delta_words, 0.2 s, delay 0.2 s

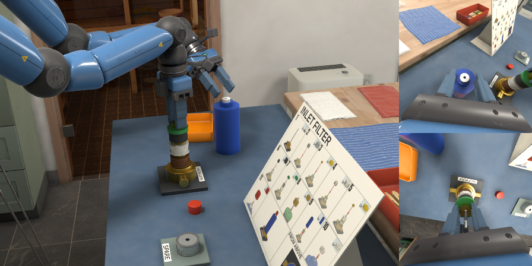R -82 524 1170, 0 100 0, 50 0 -87, 28. L 38 511 1341, 52 62 -58, -74 0 -67, 44. Base. Camera 695, -2 43 90, 100 5 0

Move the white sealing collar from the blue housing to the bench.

R left 1 up 1 cw 42 open 11 L right 9 down 13 near 10 tipaway 0 close 27 B500500500
